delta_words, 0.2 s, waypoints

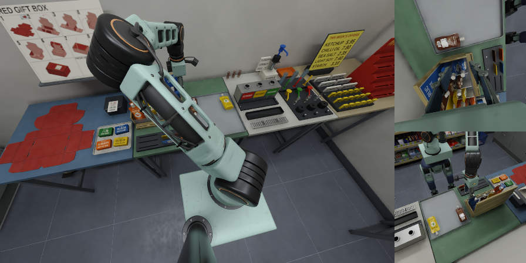R -91 524 576, -1 100 2, 21 2 -98, 55. Base. Camera 757, 0 87 50, 100 0 0

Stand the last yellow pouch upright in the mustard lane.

R right 22 down 10 away 11 ccw 7 open 6 B500500500
